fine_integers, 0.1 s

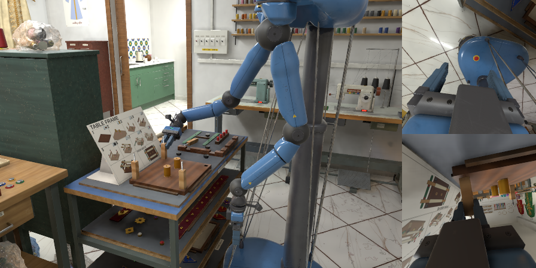R 575 -130 881, 22 85 -48, -97 25 -1, 23. L 174 216 623, 1 0 -100, 0 -100 0, 94. Base. Camera 154 1357 1436, 14 -94 -30, -99 -15 0
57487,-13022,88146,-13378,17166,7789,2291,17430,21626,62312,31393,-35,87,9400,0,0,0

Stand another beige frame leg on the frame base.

57497,-12911,86959,-13467,17347,7786,0,17576,21619,62290,31395,-34,52,9400,6,10,3
